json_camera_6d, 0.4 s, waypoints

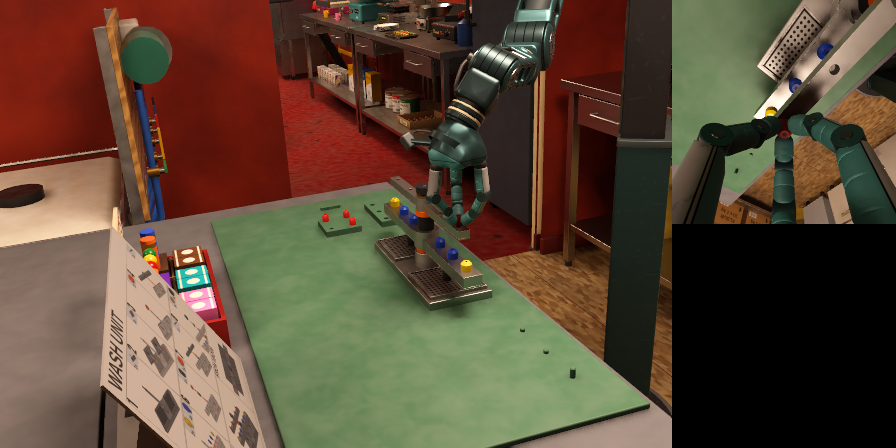R 204 -15 1166, 8 93 36, 91 -22 36, 9, tips 0 -13 152, 11 7 152, -11 6 152. Base. Camera 1487, -9 -93 -37
{"arm": {"position": [0.204, -0.015, 1.166], "rotation": [-0.414, -0.297, 0.860, 0.906, -0.222, 0.360], "gripper": 0.009, "thumb": [0.000, -0.013, 0.152], "index": [0.011, 0.007, 0.152], "middle": [-0.011, 0.006, 0.152]}, "base": [0.000, 0.000, 0.000]}

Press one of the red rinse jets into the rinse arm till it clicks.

{"arm": {"position": [0.208, 0.009, 1.175], "rotation": [-0.414, -0.297, 0.860, 0.907, -0.220, 0.360], "gripper": 0.013, "thumb": [0.000, 0.009, 0.138], "index": [-0.017, -0.010, 0.131], "middle": [0.017, -0.010, 0.131]}, "base": [0.000, 0.000, 0.000]}
